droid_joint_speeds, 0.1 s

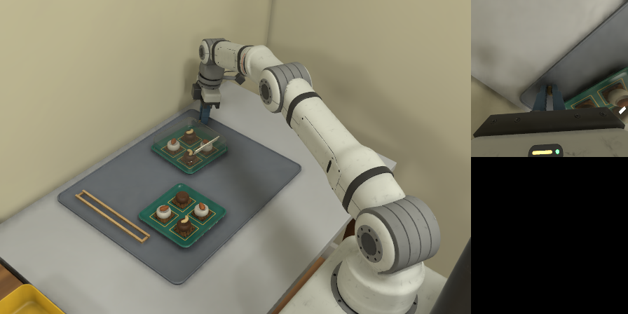R joints 25 77 35 6 67 -82, 757 -300 818, 6 9 -99, -81 59 0, 11. Torso joints 526. Base. Camera -72 684 1774, 44 -62 -65, -78 -63 7

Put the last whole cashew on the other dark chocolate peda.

[0.00, -0.12, 0.06, 0.00, 0.05, 0.01, 0.92, 0.001, 0.000, 0.000, 0.00]
